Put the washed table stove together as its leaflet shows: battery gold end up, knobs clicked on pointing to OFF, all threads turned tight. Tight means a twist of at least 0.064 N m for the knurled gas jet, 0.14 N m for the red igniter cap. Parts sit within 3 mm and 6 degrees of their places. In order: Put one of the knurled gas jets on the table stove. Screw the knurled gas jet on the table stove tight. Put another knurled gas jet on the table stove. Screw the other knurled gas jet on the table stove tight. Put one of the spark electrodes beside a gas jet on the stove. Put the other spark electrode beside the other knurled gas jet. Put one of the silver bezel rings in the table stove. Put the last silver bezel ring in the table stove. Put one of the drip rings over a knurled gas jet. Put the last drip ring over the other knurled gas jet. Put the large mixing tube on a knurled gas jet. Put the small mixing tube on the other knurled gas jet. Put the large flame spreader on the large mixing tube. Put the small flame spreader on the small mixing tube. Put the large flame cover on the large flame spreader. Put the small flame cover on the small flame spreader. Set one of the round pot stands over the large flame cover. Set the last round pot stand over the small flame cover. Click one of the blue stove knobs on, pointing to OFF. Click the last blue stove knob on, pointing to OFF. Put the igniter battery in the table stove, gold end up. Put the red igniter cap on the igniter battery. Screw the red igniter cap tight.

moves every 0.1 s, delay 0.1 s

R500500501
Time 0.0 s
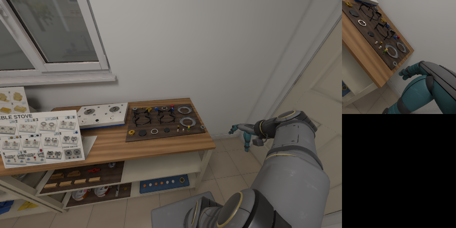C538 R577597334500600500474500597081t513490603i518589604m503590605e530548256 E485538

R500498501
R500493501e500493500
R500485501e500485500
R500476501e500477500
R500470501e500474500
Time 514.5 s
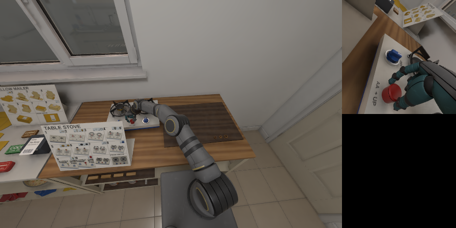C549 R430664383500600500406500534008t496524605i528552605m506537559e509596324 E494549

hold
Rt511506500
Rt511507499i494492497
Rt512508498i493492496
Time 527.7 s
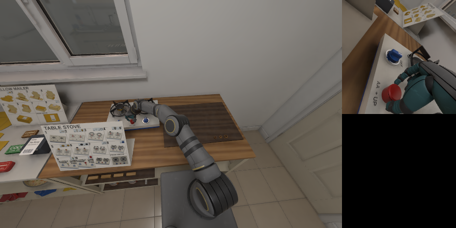C549 R430664383500600500406500534021t509516605i517561605m506537559e509596324 E494549

Rt498510500i503491499
Rt506512500i495489498
Rt510513499i492487496
Rt511508500i494491497
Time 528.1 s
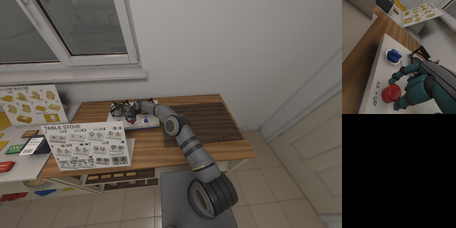C549 R430664383500600500406500534006t497526605i527551605m506537559e509596324 E494549

Ri494492497
Rt511506499i494492497
Rt511507498i493492496
Rt512508498i493491496
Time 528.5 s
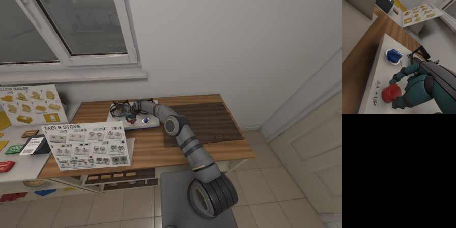C549 R430664383500600500406500534007t500525605i525552605m506537559e509597324 E494549

Rt512509497i493491496
Rt512510497i494490496
Rt512511497i495490497
hold
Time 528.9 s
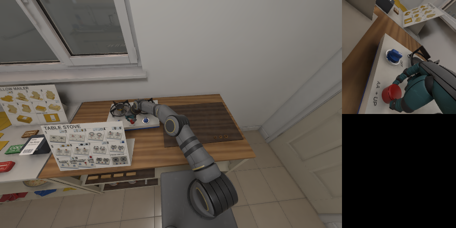C549 R430665383500600500406500533012t504521604i518555605m506537559e509597324 E494549

Rt507498500i497502500
Rt505495500i498505500
Rt504495500i499505500
Rt498497500i504503500
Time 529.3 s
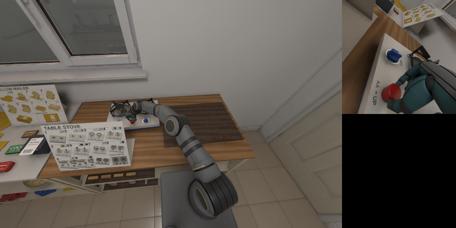C549 R430665383500600500406500533017t510518604i513558605m506537559e509597324 E494549

R501500500t490501500i510499500
Rt485505500i514495500
Rt486508500i512493500
Rt494509500i506492499
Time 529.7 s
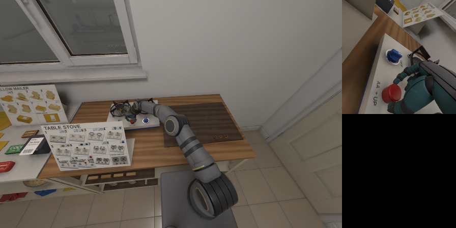C549 R430665383500600500406500534019t502517605i522559605m506537559e509597324 E494549

Rt503512500i498489498
Rt510513499i494487497
Rt512508500i494490498
hold
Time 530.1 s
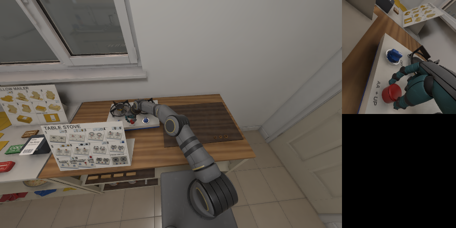C549 R430665383500600500406500534006t497526605i527551605m506537559e509597324 E494549

Ri493492497
Rt511507499
Rt512507498i492492496
Rt514507498i493492496
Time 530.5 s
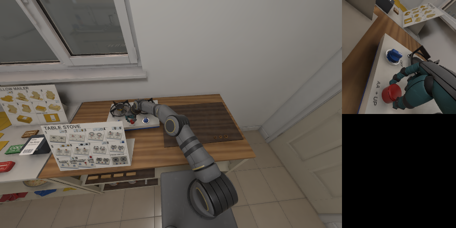C549 R430665383500600500406500533007t499525604i524552605m506537559e509597324 E494549

Rt515508498i493492496
Ri494491497
Rt514510498i495490497
Rt510509498
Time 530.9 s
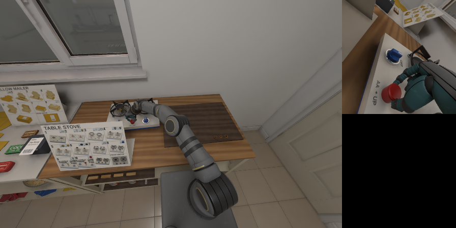C549 R430665383500600500406500533011t503523604i517556605m506537559e509597324 E494549

Rt509503499i498494498
Rt508495501i499502500
Rt508492501i499506500
hold
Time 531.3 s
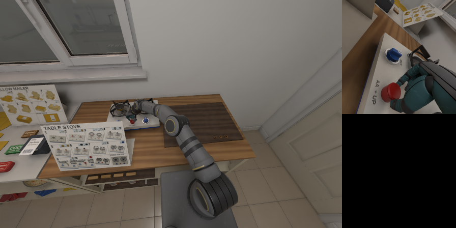C549 R430665383500600500406500533013t505521603i513557605m506537559e509597324 E494549

hold
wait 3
Rm500499502
Rt501500500i501501500m500499503
Rt501501500i501499500
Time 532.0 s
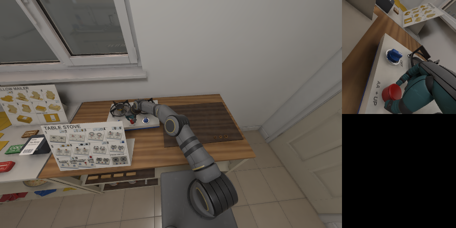C549 R430665383500600500406500534022t512516604i512562605m506537559e509597324 E494549

Rt500505500i500495500
R502499499t500505500i500496500
Rt500505500i500496500
Rt500499500i500495500
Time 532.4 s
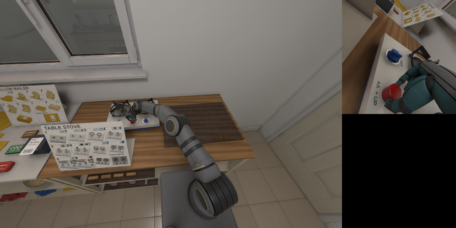C549 R430665383500600500406500534017t512518604i513559605m506536562e509596324 E494549

Rt501504499i501494499
Rt501513497i502486496m500500498
Rt502522494i503480493m500500497
Rt502521494i503479493
Rt502522493i503479492m500500497
Rm500500497
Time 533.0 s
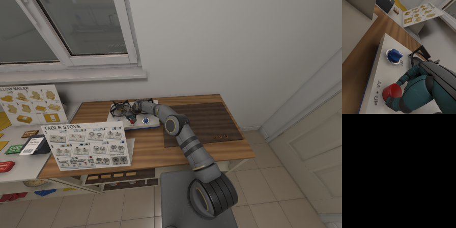C549 R430665383500600500406500534013t513521604i513557605m506536559e510596324 E494549

hold
Rm500500497
R501499500501502501500
R501499500501505501500
R501499500500508500500m500500498
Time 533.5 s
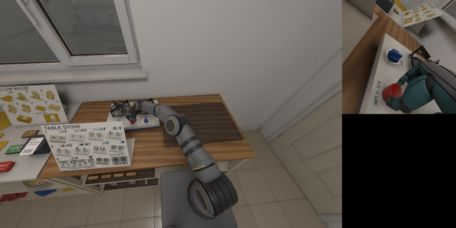C549 R430665383500600500406500534013t513521604i512557605m506537555e510596324 E494549

R501499500500509500500
R501499500500509500500
R502499500500509500500i504479493m500501499
R502499500500510500500
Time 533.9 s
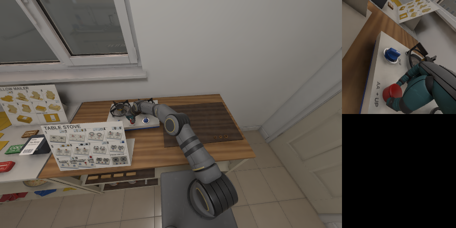C549 R430665383500600500409500543013t511521604i512557605m506537554e509593323 E494549

R501499500500510500500
R501499500500508500500
R501499500500506500500
R501499500500504500500t506521493i501478492
